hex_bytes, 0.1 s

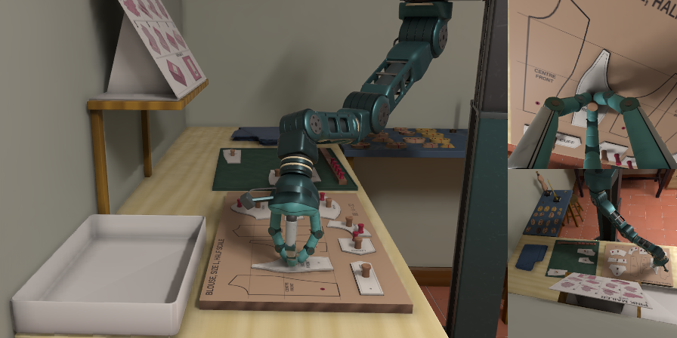R 75 418 900, 0 100 0, 19 0 98, 8, tips 0 -10 152, 10 6 152, -13 7 152. Base. Camera 455, 0 27 96, 100 0 0

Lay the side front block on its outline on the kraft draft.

800800800800800800F5E8007D980D83580E81B7CD81A819800800800
